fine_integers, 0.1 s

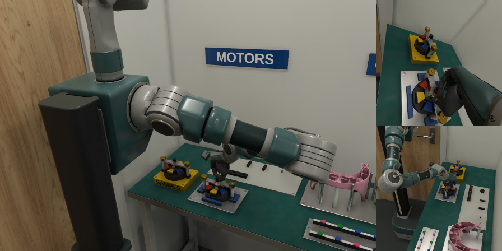R 372 -151 69, 0 3 -100, 68 73 2, 0, tips 17 39 101, 20 51 102, 7 44 71, -10 40 63, -21 39 57. Base. Camera -541 -541 737, 80 44 -41, 46 -89 -7
37244,-15068,6884,-11482,-29067,-451,0,1691,3908,10058,2041,5071,10192,671,4402,7070,-955,4019,6284,-2095,3939,5651,0,0,0

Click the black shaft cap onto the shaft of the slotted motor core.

36833,-15262,6385,-11502,-28961,-245,16,1994,5465,9577,2200,3863,9717,671,4403,6832,-957,4025,6046,-2095,3939,5451,0,6,5
